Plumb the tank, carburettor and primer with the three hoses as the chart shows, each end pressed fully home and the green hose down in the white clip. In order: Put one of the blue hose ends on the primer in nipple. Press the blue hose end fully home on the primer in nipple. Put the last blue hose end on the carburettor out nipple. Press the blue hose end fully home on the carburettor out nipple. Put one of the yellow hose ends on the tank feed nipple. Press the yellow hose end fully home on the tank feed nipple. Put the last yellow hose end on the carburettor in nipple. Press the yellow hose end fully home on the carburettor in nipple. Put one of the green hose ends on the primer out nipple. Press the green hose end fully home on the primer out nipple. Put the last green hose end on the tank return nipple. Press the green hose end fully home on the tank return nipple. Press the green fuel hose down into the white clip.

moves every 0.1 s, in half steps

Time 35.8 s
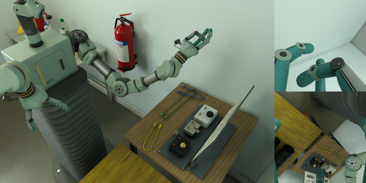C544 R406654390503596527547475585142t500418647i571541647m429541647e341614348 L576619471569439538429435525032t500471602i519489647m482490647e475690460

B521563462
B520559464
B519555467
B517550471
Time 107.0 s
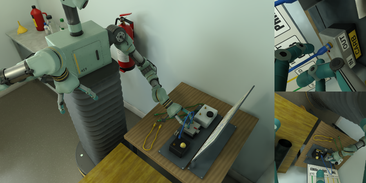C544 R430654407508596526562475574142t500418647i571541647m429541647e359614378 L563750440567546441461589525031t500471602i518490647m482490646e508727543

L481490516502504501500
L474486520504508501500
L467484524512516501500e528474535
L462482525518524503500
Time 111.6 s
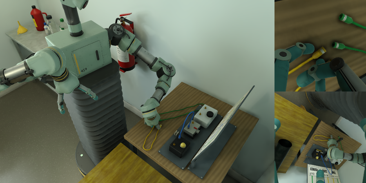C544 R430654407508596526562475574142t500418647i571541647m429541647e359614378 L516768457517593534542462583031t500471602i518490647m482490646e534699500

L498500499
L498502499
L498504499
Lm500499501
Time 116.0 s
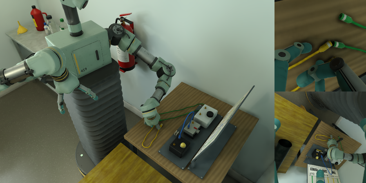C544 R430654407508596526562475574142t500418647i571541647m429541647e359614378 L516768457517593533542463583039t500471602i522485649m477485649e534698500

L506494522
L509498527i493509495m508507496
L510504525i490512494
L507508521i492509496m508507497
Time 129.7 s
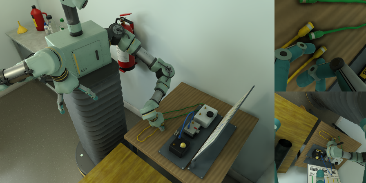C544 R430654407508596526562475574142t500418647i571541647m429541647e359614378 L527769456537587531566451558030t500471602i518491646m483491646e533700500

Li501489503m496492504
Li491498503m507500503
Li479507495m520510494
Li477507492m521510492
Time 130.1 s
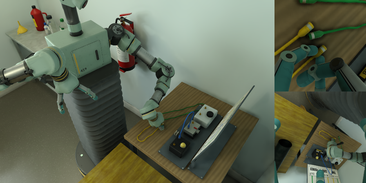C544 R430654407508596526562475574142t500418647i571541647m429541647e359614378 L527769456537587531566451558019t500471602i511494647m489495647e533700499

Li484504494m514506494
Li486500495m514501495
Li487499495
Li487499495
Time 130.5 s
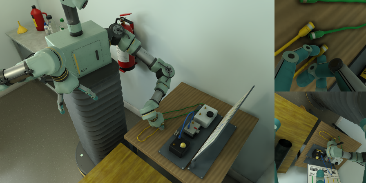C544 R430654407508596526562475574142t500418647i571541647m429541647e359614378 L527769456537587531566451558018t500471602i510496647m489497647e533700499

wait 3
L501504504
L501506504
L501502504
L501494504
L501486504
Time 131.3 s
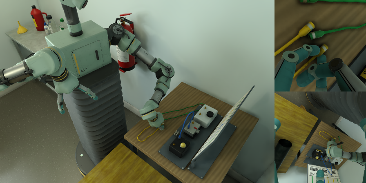C544 R430654407508596526562475574142t500418647i571541647m429541647e359614378 L527769456537587532566451558018t500471602i510496647m489497647e533700499

L501478504
L499472504
L499470504
L499476502
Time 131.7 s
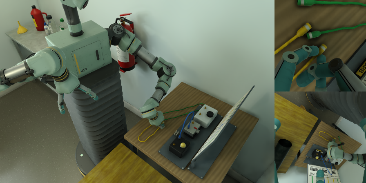C544 R430654407508596526562475574142t500418647i571541647m429541647e359614378 L527765456537587532566451558019t500471602i510494647m489496648e535697499

L499486502
hold
hold
hold
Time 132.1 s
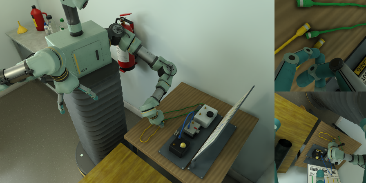C544 R430654407508596526562475574142t500418647i571541647m429541647e359614378 L527764456537587532566451558013t500471602i505494646m494496646e536696499

hold
hold
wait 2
Li500501499m501499499
Li513496501m488493501
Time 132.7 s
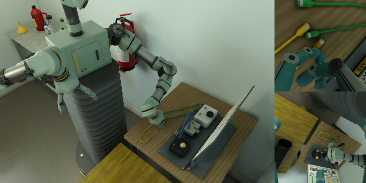C544 R430654407508596526562475574142t500418647i571541647m429541647e359614378 L527764456537587532566451558013t500471602i506494646m494496646e536696499

hold
Li510496501
hold
hold
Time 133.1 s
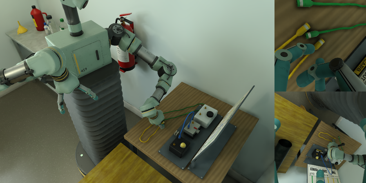C544 R430654407508596526562475574142t500418647i571541647m429541647e359614378 L527764456537587532566451558031t500471602i518490647m483489647e536696499

hold
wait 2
L499498504502498499500
L501498504505496495500
L500498508511494489500
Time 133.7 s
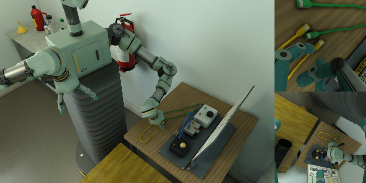C544 R430654407508596526562475574142t500418647i571541647m429541647e359614378 L528764456538586534564449558031t500471602i518489647m482489647e535696498

L499498510517490484500
L499498510520488480500
L503496511520488479500e484470436
L503496511515490483500e486474446
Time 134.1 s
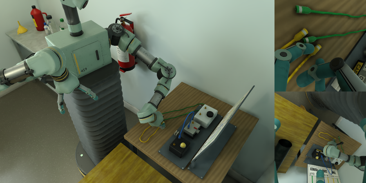C544 R430654407508596526562475574142t500418647i571541647m429541647e359614378 L528764458545577546554436555031t500471602i518489647m482489647e533692490

L502496509511492489500e490482462
L500498506506496493500
hold
hold
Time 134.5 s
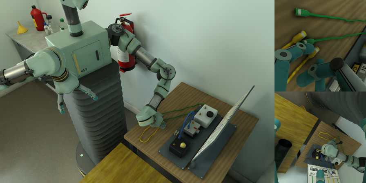C544 R430654407508596526562475574142t500418647i571541647m429541647e359614378 L528764459547573550550432554031t500471602i518489647m482489647e532690485

hold
hold
L498502499
L498506499500498500500
L498514499
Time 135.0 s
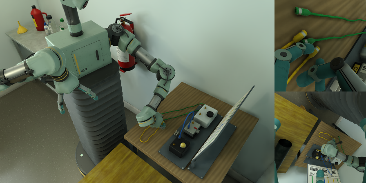C544 R430654407508596526562475574142t500418647i571541647m429541647e359614378 L528765459546573550549432554031t500471602i518489647m482489647e532690484

L499520502499496502500
L501522502
L501518504
L501514504
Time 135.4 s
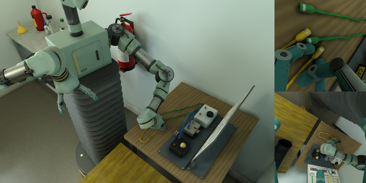C544 R430654407508596526562475574142t500418647i571541647m429541647e359614378 L528768459545573551549432555030t500471602i518490646m482490647e530693485

L499508504
L501506504m499498500
L501504504i502496501m498495500
Li502493502m498492501
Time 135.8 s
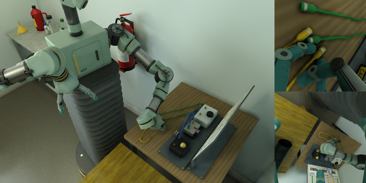C544 R430654407508596526562475574142t500418647i571541647m429541647e359614378 L528769458545573551549432555029t500471602i517492645m482492645e530694485

Li503490503m497489502
Li504487504m497486504
Li492497503m509497503
Li479506495m520505496
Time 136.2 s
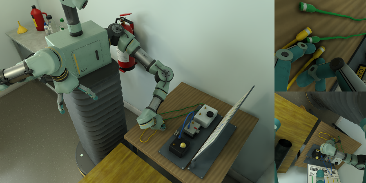C544 R430654407508596526562475574142t500418647i571541647m429541647e359614378 L528768458545573551549432555026t500471602i515492647m485492647e530694485

Li477506492m521506494
Li480505491m524509488
Lm527509483
hold
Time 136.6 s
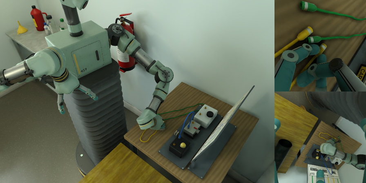C544 R430654407508596526562475574142t500418647i571541647m429541647e359614378 L528769458545573551549432555017t500471602i512497647m492499645e530694485

Li479501491m524504485
hold
hold
hold
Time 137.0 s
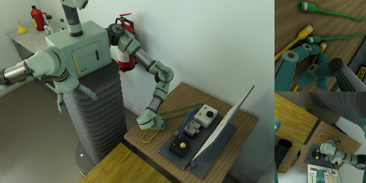C544 R430654407508596526562475574142t500418647i571541647m429541647e359614378 L528769458545573551549432555017t500471602i512496647m492501645e530694485

Li483501493m518500490
Li511494500m485492500
Li514492499m487492499
Li513492498m487493498
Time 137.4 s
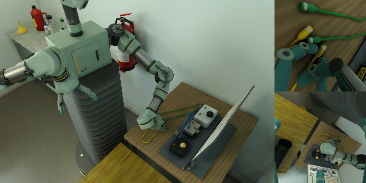C544 R430654407508596526562475574142t500418647i571541647m429541647e359614378 L528769459545573551549432555028t500471602i518494645m483495643e530695485

Li516489500m489494501
Li513489503m496498502
Li507491506m500500503
Li492496504m504502503
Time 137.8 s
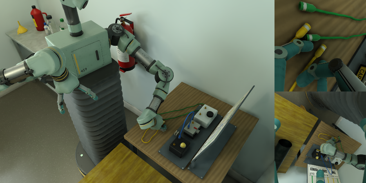C544 R430654407508596526562475574142t500418647i571541647m429541647e359614378 L528769458545573551549432555036t500471602i524492645m478493645e530694485

Li483500502m506503503
Li481498501m507503502
Li481498500m506502501
Li492496502m503499500
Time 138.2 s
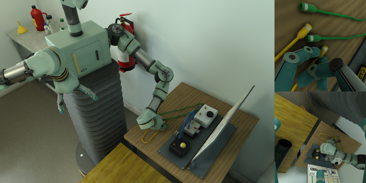C544 R430654407508596526562475574142t500418647i571541647m429541647e359614378 L528769459545573551549432555019t500471602i506496647m483497648e530694485

Li505493504m498496498
Li518490503m493491497
Li516496500m489489497
Li517498498m489490496
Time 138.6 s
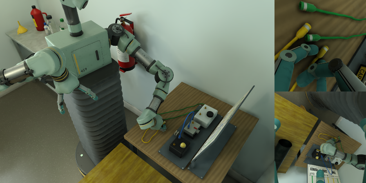C544 R430654407508596526562475574142t500418647i571541647m429541647e359614378 L528769458545573551549432555029t500471602i515495646m478491643e530694485

Li516498497m490493499
Li517495499m494496503
Li504497502m503503505
Li494499504m512508503
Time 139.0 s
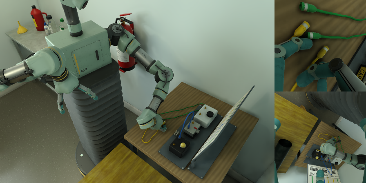C544 R430654407508596526562475574142t500418647i571541647m429541647e359614378 L528769458545574550549432555040t500471602i528493645m476492644e530694485

Li482499503m513508502
Li480495502m512506502
Li478492500m500500501
Li483489500m495497500
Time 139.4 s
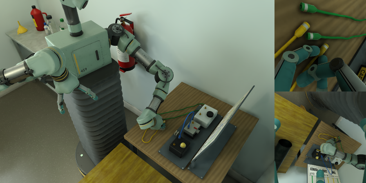C544 R430654407508596526562475574142t500418647i571541647m429541647e359614378 L528769459545573551549432554018t500471602i507496647m486498647e530694485

Li495487502m493495499
Li510484503m491493498
Li515489501m492494498
Li515495499m498498500
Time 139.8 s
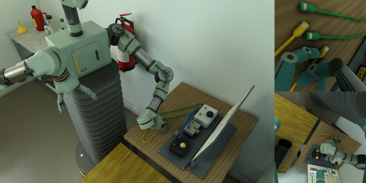C544 R430654407508596526562475574142t500418647i571541647m429541647e359614378 L528769459545573551549432555027t500471602i508492645m477492644e530694485

Li519499500m501501502
Li526499502m504503504
Li527498504m507503503
L500496506i518498505m507500503
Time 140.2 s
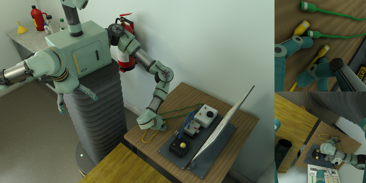C544 R430654407508596526562475574142t500418647i571541647m429541647e359614378 L528769458545573551549432555039t500471602i534495646m482497647e530694485

L500494506i497498505m505497502
L501490504498500501500i486497504m501495500
L503488505493500504500
L509486506487498511500m495499497
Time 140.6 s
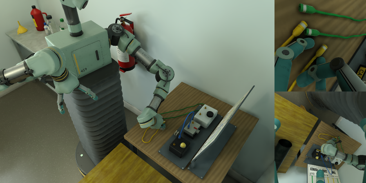C544 R430654407508596526562475574142t500418647i571541647m429541647e359614378 L528768459544575549550434556032t500471602i524494651m484492648e531694486

L510484509479496517500i495498501m495501498
L512488509476496518500i497499501m497500499
L508490508482498514500m499498500
Lm501497500
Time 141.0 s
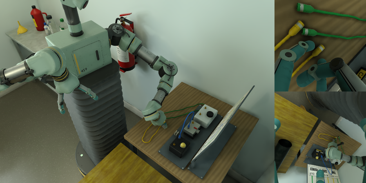C544 R430654407508596526562475574142t500418647i571541647m429541647e359614378 L530767460536584541555446564032t500471602i521492652m481492646e536693495

hold
Lm501498501
hold
L499496502498500501500
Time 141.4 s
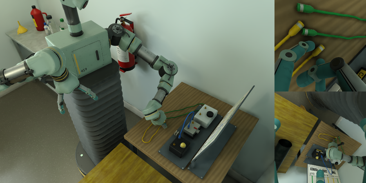C544 R430654407508596526562475574142t500418647i571541647m429541647e359614378 L530767460535585540555447564032t500471602i520492652m482490647e537693496

L501496502495498505500
L501494504492498508500
L503494505489498509500
L501494502489498509500
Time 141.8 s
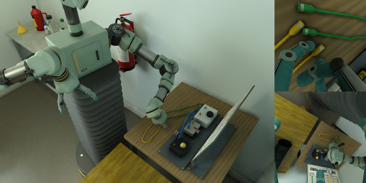C544 R430654407508596526562475574142t500418647i571541647m429541647e359614378 L530766460531588536557452567032t500471602i520492652m482490647e538693499

L503496503492498508500
L501496502495498505500
hold
hold
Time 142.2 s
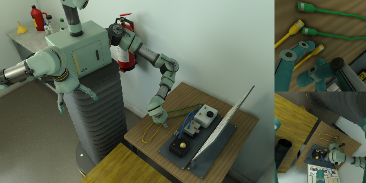C544 R430654407508596526562475574142t500418647i571541647m429541647e359614378 L530766460528590534557456569032t500471602i520492652m482490647e539693502

L499500502
L499502504
L498506506500502500500
L498510508
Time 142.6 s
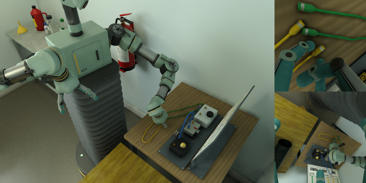C544 R430654407508596526562475574142t500418647i571541647m429541647e359614378 L530767460528590534557456569032t500471602i520492652m482490647e539693503

L500512506498502499500
L500512506
L501510504
L501510504
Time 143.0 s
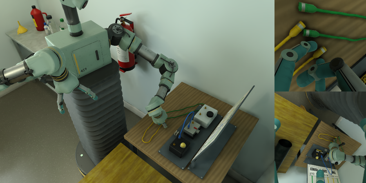C544 R430654407508596526562475574142t500418647i571541647m429541647e359614378 L530768460528590533558457569030t500471602i518496650m482490647e538694504

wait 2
Lm500498500
L502506507
Lm500497499
Li489498497m509503500
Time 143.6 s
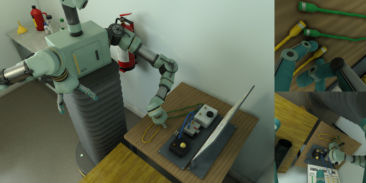C544 R430654407508596526562475574142t500418647i571541647m429541647e359614378 L530768460528590533558457569029t500471602i518497650m483489646e538695503

Li484496494m515507499
Li486496495m512506500
Li495497498m504500502
Li493497497m501496502
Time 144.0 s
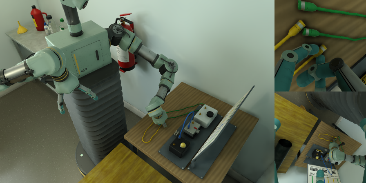C544 R430654407508596526562475574142t500418647i571541647m429541647e359614378 L530769460529590533558457569020t500471602i512496647m490495648e538695504

Li492498497m499494502
Li492499497m498493503
Lm497492503
Li493500497m497492503
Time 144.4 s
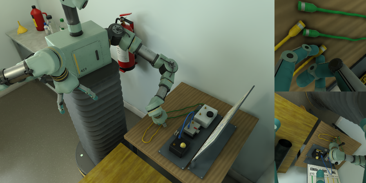C544 R430654407508596526562475574142t500418647i571541647m429541647e359614378 L530768460529590532558457569020t500471602i511495647m489494648e538695504

Li494501497m496491503
Li495501497m495490503
Li496501498m494489504
Li497501498
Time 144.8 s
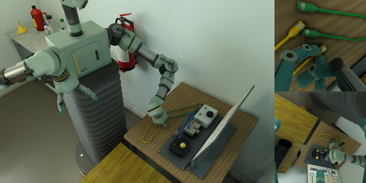C544 R430654407508596526562475574142t500418647i571541647m429541647e359614378 L530768460529590533558457569020t500471602i511496646m489494648e538695504

Li498502499m493488504
Li499502499m491487504
Li500501500m490487505
Li501501500m489487505
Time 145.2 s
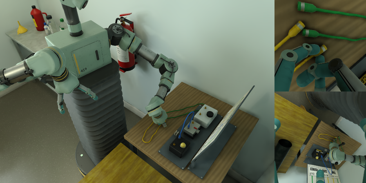C544 R430654407508596526562475574142t500418647i571541647m429541647e359614378 L530768460529590533558457569020t500471602i512498646m489493648e538695504

Li502501500m488486505
Li503501500m488487505
Li485496494m508503498
hold
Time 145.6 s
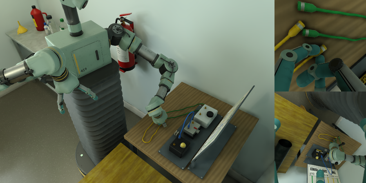C544 R430654407508596526562475574142t500418647i571541647m429541647e359614378 L530769460529590532558457569019t500471602i511497645m490494648e538695504

Lm507503498
Li488497495m506500498
hold
L499504504i488498495m506498499
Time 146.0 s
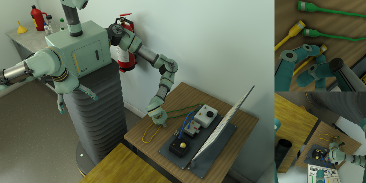C544 R430654407508596526562475574142t500418647i571541647m429541647e359614378 L530769460529590533558457569018t500471602i510497645m490495648e538695504

L496504501
L492504498i489499495m505498499
L487504494m505497499
L480502488m505495500
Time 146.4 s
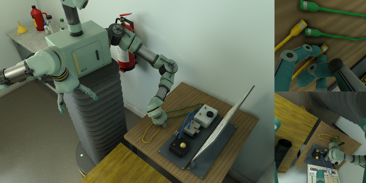C544 R430654407508596526562475574142t500418647i571541647m429541647e359614378 L529769460529590533558456569018t500471602i510497644m489498648e538695503

L475502485500498500500
L472500482
L471500484500494500500
L468500487501490502500
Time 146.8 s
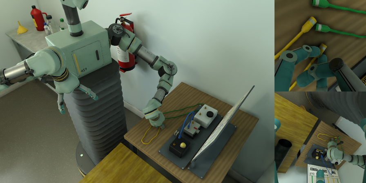C544 R430654407508596526562475574142t500418647i571541647m429541647e359614378 L525769456528590534556456570018t500471602i509496644m488498649e536695499

L467502491501484502500
L466502497499476502500
L462502502500470500500
L461502508500462500500
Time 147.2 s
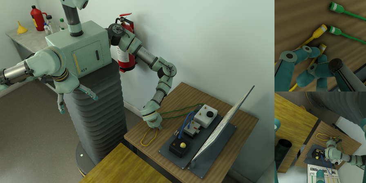C544 R430654407508596526562475574142t500418647i571541647m429541647e359614378 L520769455523590537546456577018t500471602i508495644m487498649e535695495

L459502514500458500500
L458502516499456502500
L460502518501456502500e496506499
L469502514501468502500m508494499
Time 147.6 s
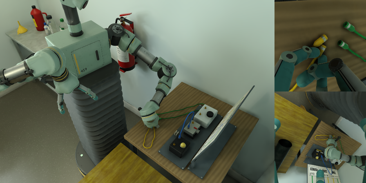C544 R430654407508596526562475574142t500418647i571541647m429541647e359614378 L513769457513590542525456586019t500471602i508495644m487497649e535694493

L483502510
hold
hold
L499498502500500500500m509494498
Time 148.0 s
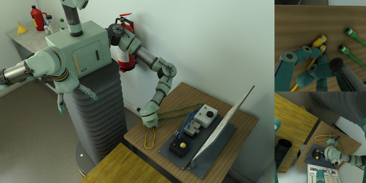C544 R430654407508596526562475574142t500418647i571541647m429541647e359614378 L512769458511590542521456587019t500471602i507495644m486497649e535694493

hold
Lm509495498
hold
hold
L497498503500498500500
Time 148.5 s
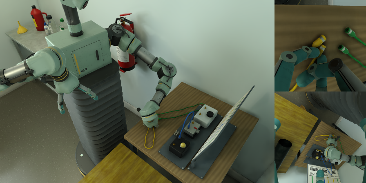C544 R430654407508596526562475574142t500418647i571541647m429541647e359614378 L512769458512590543521456587019t500471602i508494644m487497649e535694493

L495498505500494500500
L490498508500488500500
L483498510500482500500m509497498
L477498515500474500500
